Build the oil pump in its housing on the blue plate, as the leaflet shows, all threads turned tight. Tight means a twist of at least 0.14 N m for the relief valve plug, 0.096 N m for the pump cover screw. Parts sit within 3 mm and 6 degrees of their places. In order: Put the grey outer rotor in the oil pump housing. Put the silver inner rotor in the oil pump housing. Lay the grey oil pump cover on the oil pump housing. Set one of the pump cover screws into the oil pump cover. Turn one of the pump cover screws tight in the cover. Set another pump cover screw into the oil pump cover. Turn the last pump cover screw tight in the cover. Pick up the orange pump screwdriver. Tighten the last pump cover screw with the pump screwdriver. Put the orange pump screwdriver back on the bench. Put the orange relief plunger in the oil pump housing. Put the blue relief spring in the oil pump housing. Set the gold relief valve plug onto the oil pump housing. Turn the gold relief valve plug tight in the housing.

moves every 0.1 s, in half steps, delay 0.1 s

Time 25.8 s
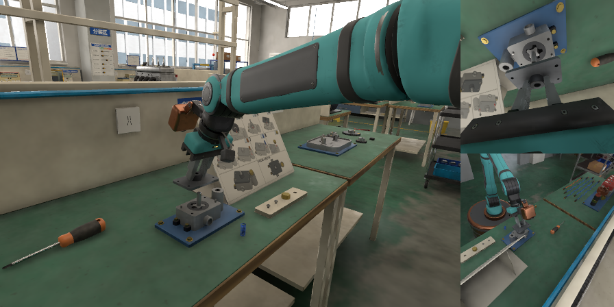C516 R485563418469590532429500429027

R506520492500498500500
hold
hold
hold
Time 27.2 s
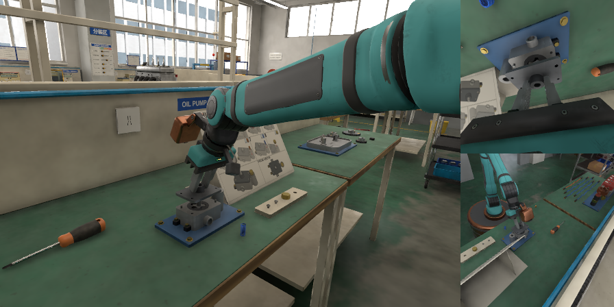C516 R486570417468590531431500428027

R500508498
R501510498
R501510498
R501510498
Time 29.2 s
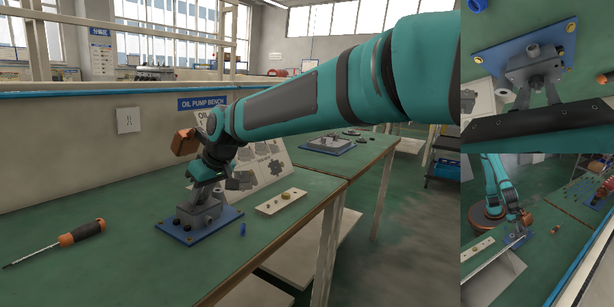C516 R486578417468590531431500428027

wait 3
R501496498
hold
hold
R501476496
R503452497
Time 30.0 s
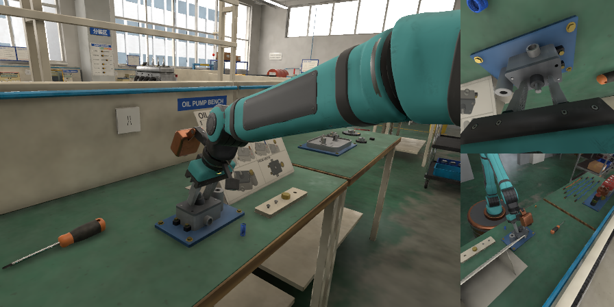C516 R486578417468590531431500428040

R517428504497494497500
R536424514494486493500
R563452528491476488500
R581488536488468484500
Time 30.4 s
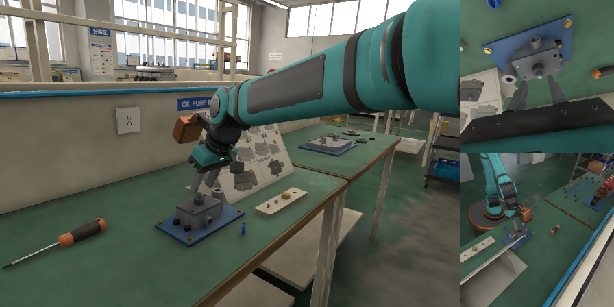C516 R489568418469591528433500426040

R593516541487464483500
R597524542489464480489
R599524541489464480500
R597522542490464478500
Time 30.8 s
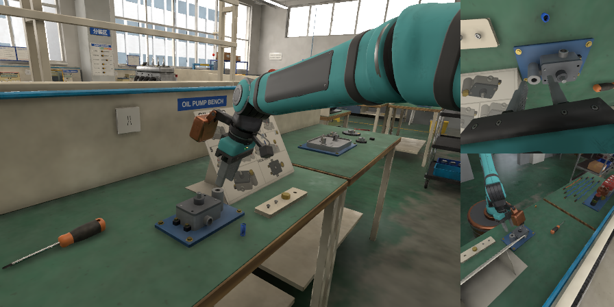C516 R507569426475596514453500412030

R597522544492462477500
R597522544494462477500
R600522545494464477500
R598524546494464477500
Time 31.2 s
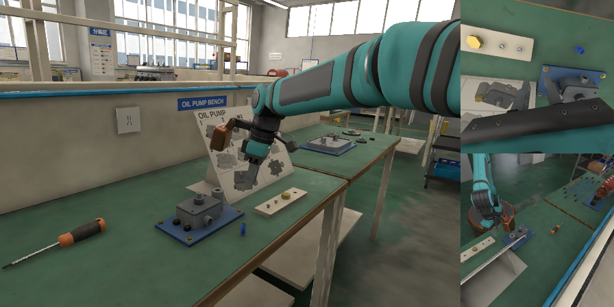C516 R525573434486599504476500403029

R588532540497468478500
R572540532500474482500
R546542518501484487500
R520538507
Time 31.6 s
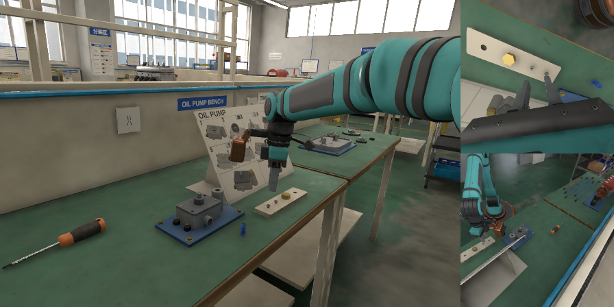C516 R539579441497600500493500400029

R504524501
hold
R500500498500500500500
hold
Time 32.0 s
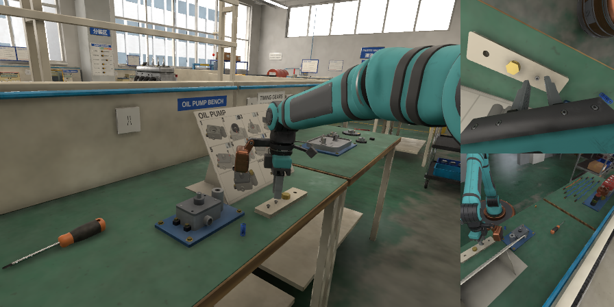C516 R542584442500600500496500400029

hold
R501508498
R501520496
R500526498
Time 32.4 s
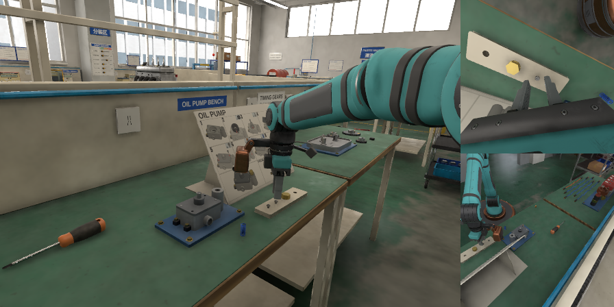C516 R542585443500600500496500400029

R500524498
hold
R501504498
hold
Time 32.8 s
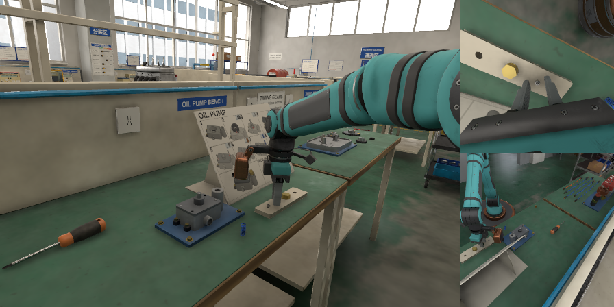C516 R542589443500600500496500400029

R500498498500500500471
hold
hold
hold
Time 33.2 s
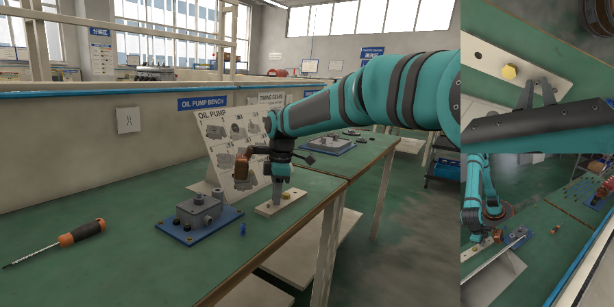C516 R541590443500600500496500400010

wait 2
R501476496
R496454491500498500500
R479436472500490500500
R459434450500480500500
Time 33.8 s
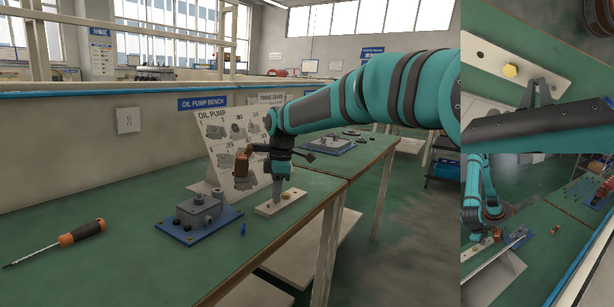C516 R541585442500600500497500400010

R439448429500470500500
R426464417500464500500
R417476413500462500500
R413478416500460500500
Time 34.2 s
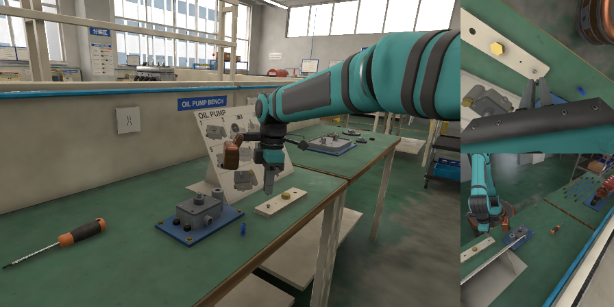C516 R532577431500600500513500401010

R409478422500460500500
R404476429498460500500
R398478437498460500500
R394478446499460502500
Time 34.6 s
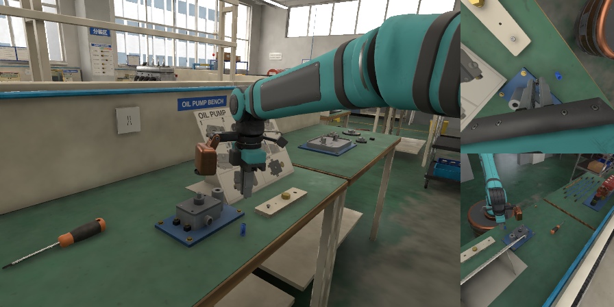C516 R515573417501600501538500407010

R391478451500460502500
R392480457500462502500
R402494462500468500500
R421510470498474500500
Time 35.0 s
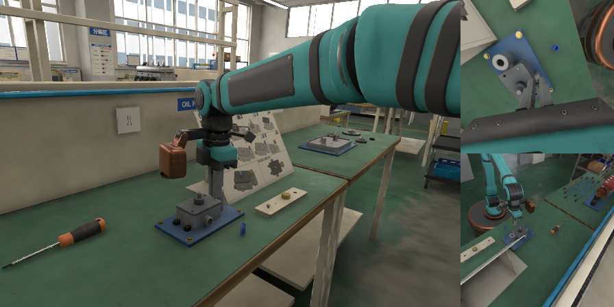C516 R493570408500600501562500422010

R450526481498484500500
R477528491500492502500
R495520495
hold
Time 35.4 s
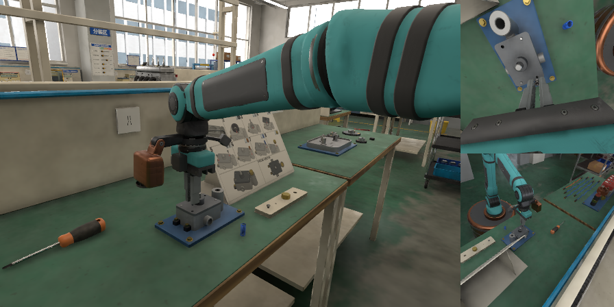C516 R484574405500600500569500428010

hold
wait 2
R501500498
R501504498
R500508500
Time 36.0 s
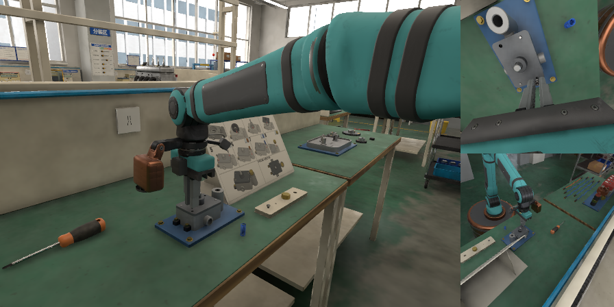C516 R484575405500600500569500428010

R500508500
R500506498
R501504498
R501504496
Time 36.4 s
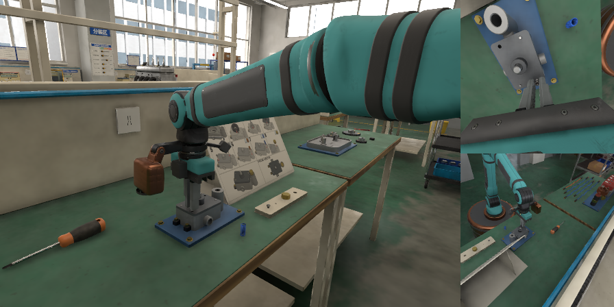C516 R484577405500600500569500428010

R501508498
R501510498
R501508498
R501504498
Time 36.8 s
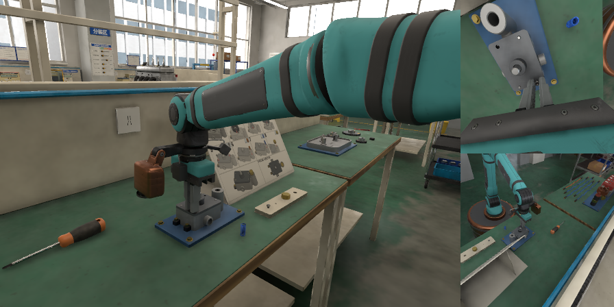C516 R484579405500600500569500428010

R501496498
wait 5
R501498498500546500500
R501498498500592500500
R501498498500626500500
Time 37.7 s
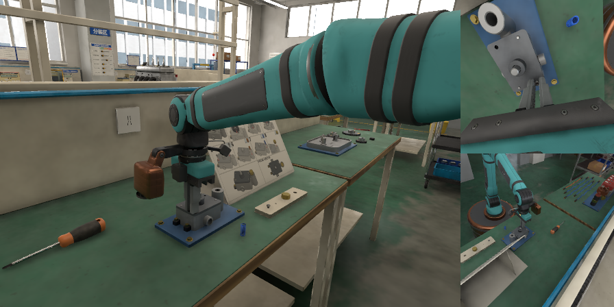C516 R484579405500600500558500418010

R501498498500632500500
R501498498500632500500
R501498498500632500500
R501498498500634500500
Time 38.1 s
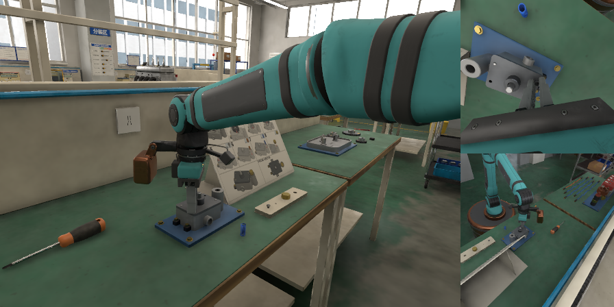C516 R484579405500600500490500401010

R501498498500634500500
R501498498500634500500
R501498498500632500500
R501498498500632500500
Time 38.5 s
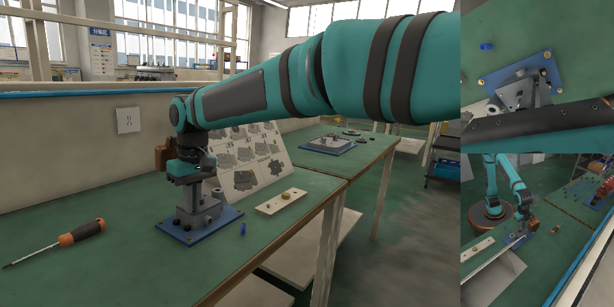C516 R484579405500600500419500442010

R501498498500632500500
R501498498500632500500
R501498498500630498500
R501498498500630498500
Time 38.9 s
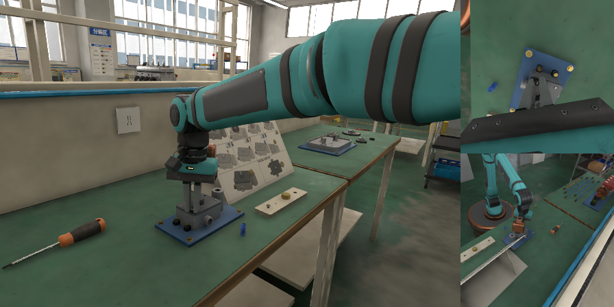C516 R484579405499600500402499522010

R501498498500632498500
R501496498500632500500
R500496498500632500500
R500496498500632500500
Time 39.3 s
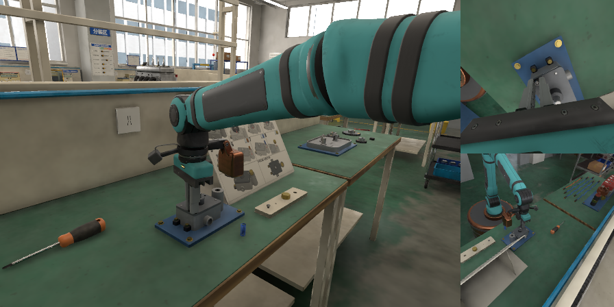C516 R484579405500600500460500592010

R500496498500632500500
R500496498500632500500
R500496498498616500500
R500496498500538500500
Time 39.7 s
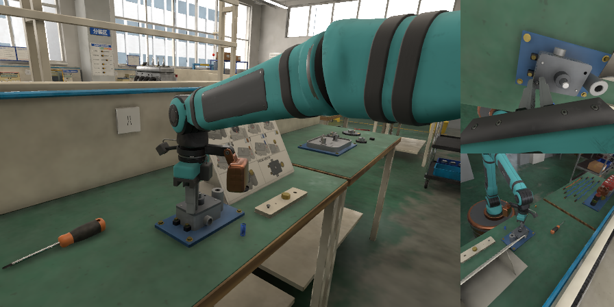C516 R484579405500600500541499591010

R500496498500450500510
R500496498500390500505
R501496498500370500500
R501498498500368500500
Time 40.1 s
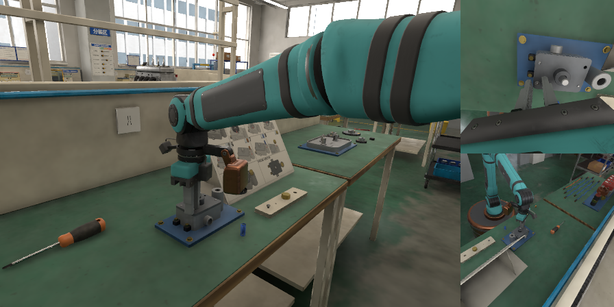C516 R484579405500600500524500597019

R501498498500368500500
R500498498500368500500
R500498498500368502500
R501496498500368502500
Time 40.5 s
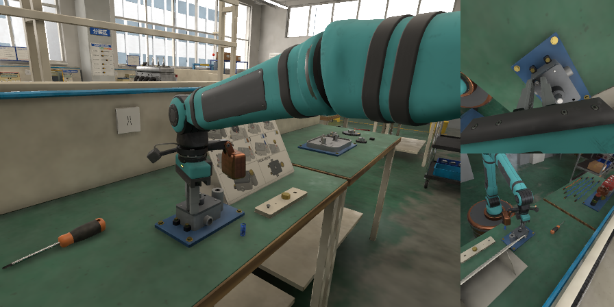C516 R484579405500600500436501576015

R501496498502368500500
R501496498502368500500
R499498496500368500500
R501498498500368500500
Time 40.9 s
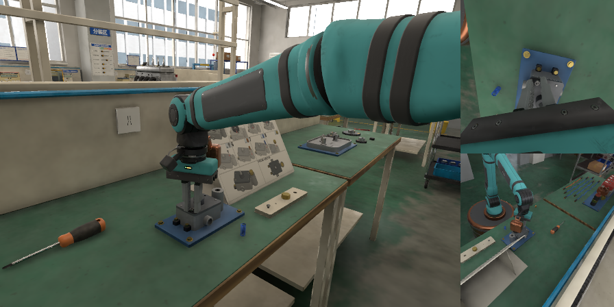C516 R484579405500600500400500503015

R501498498500368502500
R501496498500368502500
R501496498500368500500
R500496498500368500500
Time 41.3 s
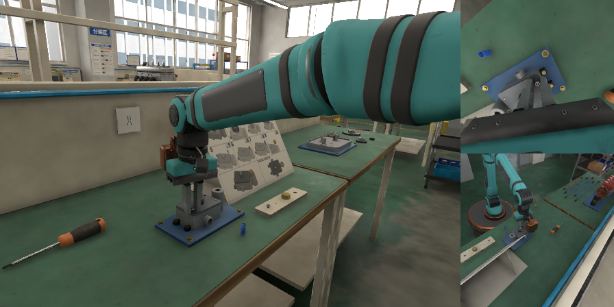C516 R484579405500600500431500428015

R500498498500370500500
R500498498500370500500
R501498498500368500500
R501496498500368500500
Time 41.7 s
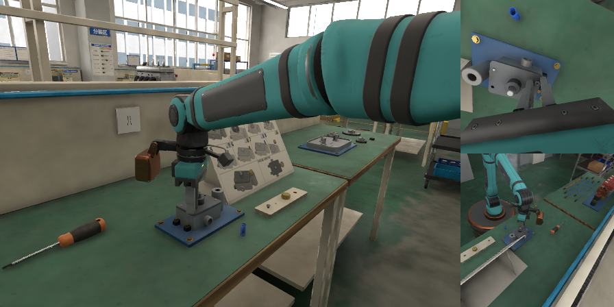C516 R484579405500600500507500400015

R501496498500384500500
R500496498500462500500
R500498498500550500485
R500498498500610500500
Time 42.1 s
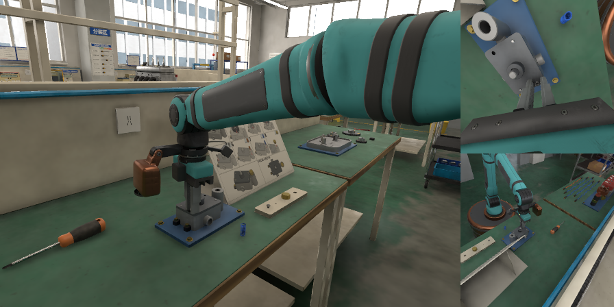C516 R484579405500600500555500417015

R501498498500630500500
R500498498500632500500
R500498498500632502500
R500498498500632502500
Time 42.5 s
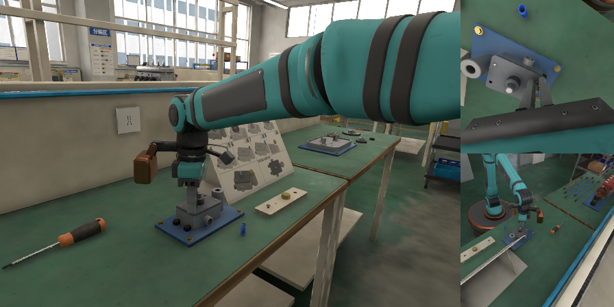C516 R484579405500600500489500401010

R500498498502632500500
R500498498502632500500
R500498498502632500500
R500498498502632500500
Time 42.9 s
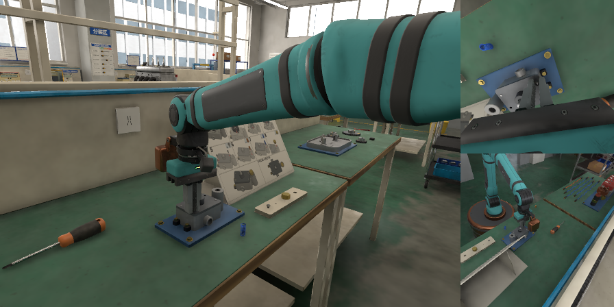C516 R484579405500600500413500451010

R501498498500632500500
R501498498500632500500
R501498498500632500500
R501498498500632500500
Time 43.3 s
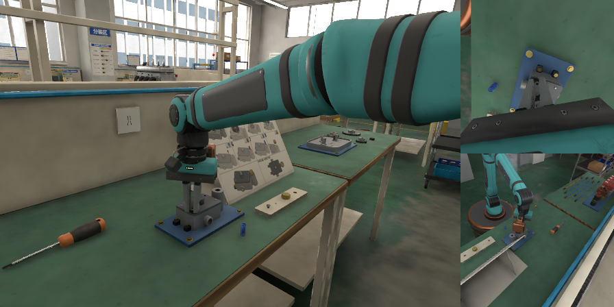C516 R484579405500600500402500522010

R501498498500630500500
R501496498500630500500
R501496498500632498500
R501496498500632498500
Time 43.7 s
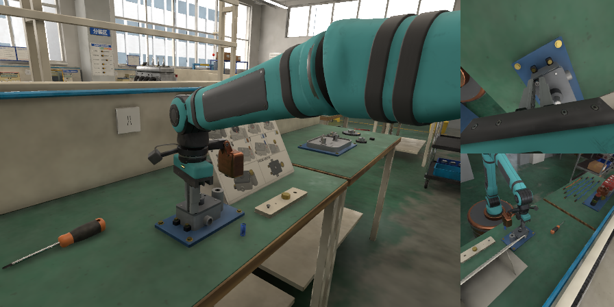C516 R484579405499600500460499591010

R501496498500632500500
R501496498500632500500
R501496498498624500500
R501496498498586500500
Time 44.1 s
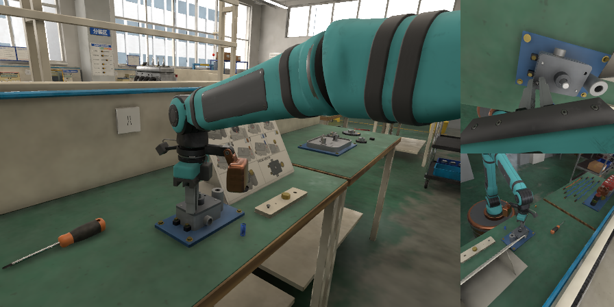C516 R484579405500600501531499595010

hold
hold
hold
R501496498500500500500
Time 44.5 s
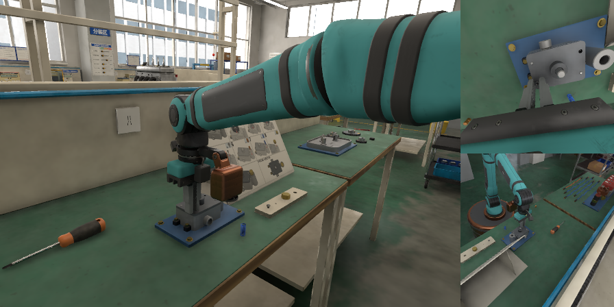C516 R484579405500600500564500576010

hold
hold
R501496498500452500510
R501496498500406500505
R501496498502374500500
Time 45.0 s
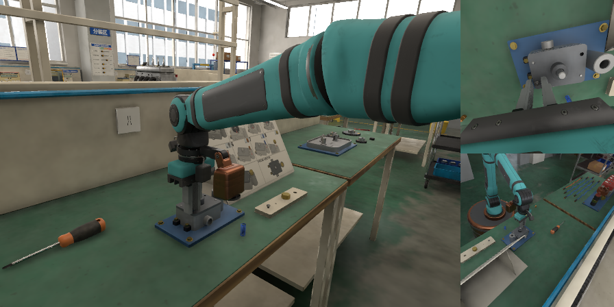C516 R484579405500600500543500590017

R500498498502368500500
R500498498502368500500
R500498498500368500500
R501498498500368500500
